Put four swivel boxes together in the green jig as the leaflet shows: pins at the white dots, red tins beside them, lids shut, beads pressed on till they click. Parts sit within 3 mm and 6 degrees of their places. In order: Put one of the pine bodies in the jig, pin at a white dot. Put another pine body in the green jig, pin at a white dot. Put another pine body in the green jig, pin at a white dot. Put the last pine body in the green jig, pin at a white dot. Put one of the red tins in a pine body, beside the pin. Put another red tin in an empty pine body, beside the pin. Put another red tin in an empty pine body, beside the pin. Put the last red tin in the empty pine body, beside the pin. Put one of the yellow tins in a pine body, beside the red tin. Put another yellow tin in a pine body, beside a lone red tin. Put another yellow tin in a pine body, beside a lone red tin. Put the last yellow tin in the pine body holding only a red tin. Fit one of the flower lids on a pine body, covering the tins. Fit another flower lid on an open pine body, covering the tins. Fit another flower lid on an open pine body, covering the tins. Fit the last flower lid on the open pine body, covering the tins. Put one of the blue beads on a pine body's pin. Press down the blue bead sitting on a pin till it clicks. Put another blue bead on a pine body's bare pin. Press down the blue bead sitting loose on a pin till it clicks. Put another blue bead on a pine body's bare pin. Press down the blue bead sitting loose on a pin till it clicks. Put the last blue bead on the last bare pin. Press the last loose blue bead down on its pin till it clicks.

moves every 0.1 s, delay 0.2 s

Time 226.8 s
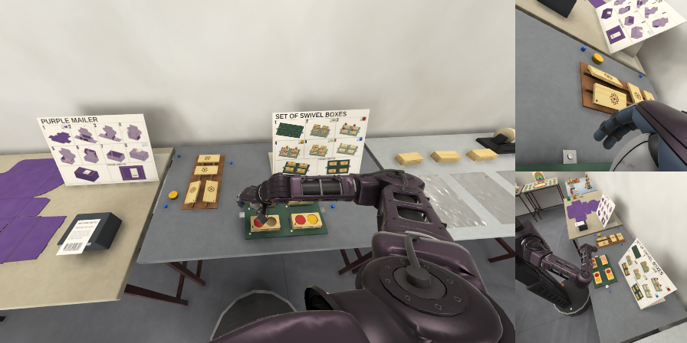C549 R494637324501600500416501555051t513507604i520571605m505571605r492534555l482533550e580584305

hold
R500501499
hold
hold
hold
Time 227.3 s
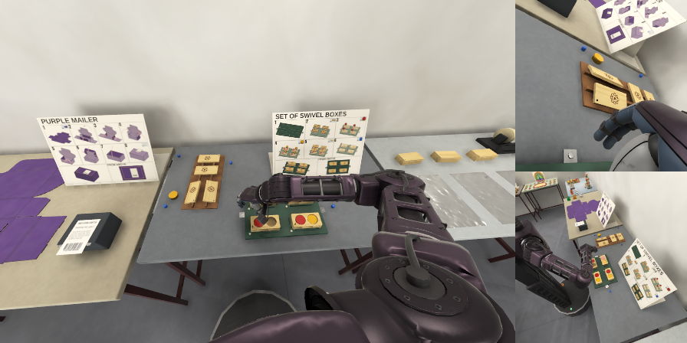C549 R495637324501600500416500555051t513507604i520571605m505571605r492534555l482533550e580584305

B501503498
B505512491
B511524481
R496500499500500500500 B517535472
B522544465
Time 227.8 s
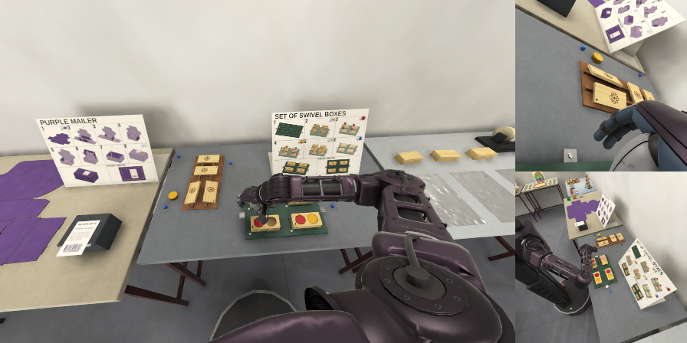C549 R494637324500600500416500555051t513507604i520571605m505571605r492534555l482533550e577584304

B525551460
B526553458
B526553458
B524549461
